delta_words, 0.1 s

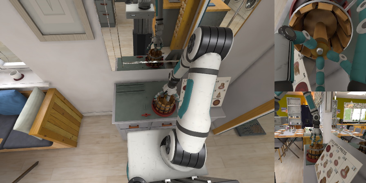R 250 826 504, 1 100 1, 19 -1 98, 28, tips 0 -24 132, 94 -31 143, 13 17 133, -13 17 133, -94 -31 143. Base. Camera 1017, 0 83 55, 100 0 0

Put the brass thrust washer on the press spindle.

R down 2 tipaway 0 close 15t500503499i500500500m498498498r502497499l500500500 B500500500
